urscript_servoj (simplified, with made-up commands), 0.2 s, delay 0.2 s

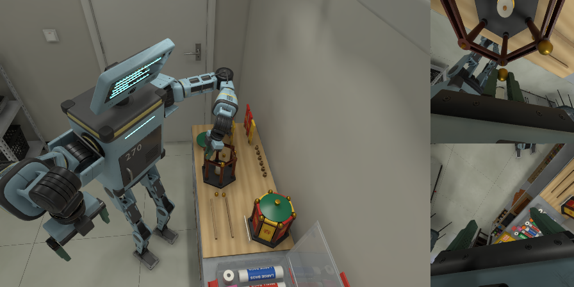R joints 165 52 -132 75 -58 115 -165, 378 -452 593, 0 0 -100, 0 100 0, 110. L joints 102 65 -101 129 105 -74 -64, 294 223 233, -19 -28 -94, 83 -56 0, 19. Torso joints 516. Base. Camera 801 -552 1273, -36 60 -72, 83 55 4
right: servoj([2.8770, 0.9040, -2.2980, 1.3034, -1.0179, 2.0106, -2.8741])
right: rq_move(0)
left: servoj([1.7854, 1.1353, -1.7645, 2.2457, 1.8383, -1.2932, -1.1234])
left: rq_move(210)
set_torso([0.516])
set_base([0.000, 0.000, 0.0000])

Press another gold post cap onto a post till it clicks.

left: servoj([1.7747, 1.1412, -1.7701, 2.2474, 1.8273, -1.2875, -1.1315])
left: rq_move(255)
set_base([0.000, 0.000, 0.0001])
